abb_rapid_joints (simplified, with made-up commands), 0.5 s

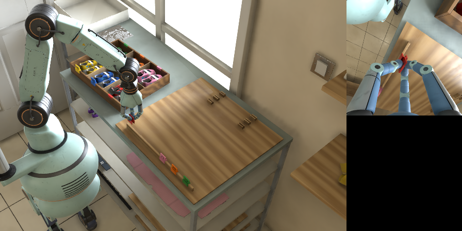R joints 125 16 122 12 50 -44, -238 -323 920, 1 0 -100, 0 -100 0, 2, tips 0 -13 146, 5 4 147, -6 4 147. Torso joints 165. Base. Camera -1265 308 2144, 54 -45 -71, -63 -77 1
MoveAbsJ [125.3,15.6,122.4,12.3,49.6,-43.8], v10, fine, tool0;
g_MoveTo 1.9;
Set_thumb [0.0,-12.7,145.9];
Set_index [5.5,4.3,146.6];
Set_middle [-5.7,4.4,146.6];
Set_torso [164.8];
Set_base [0.0,0.0,0.0];

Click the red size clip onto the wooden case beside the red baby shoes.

MoveAbsJ [125.2,15.1,122.0,12.2,50.5,-43.5], v20, fine, tool0;
g_MoveTo 5.5;
Set_thumb [0.0,2.3,137.9];
Set_index [-13.7,-7.8,132.4];
Set_middle [13.4,-7.7,132.4];
Set_base [-0.1,0.0,0.0];
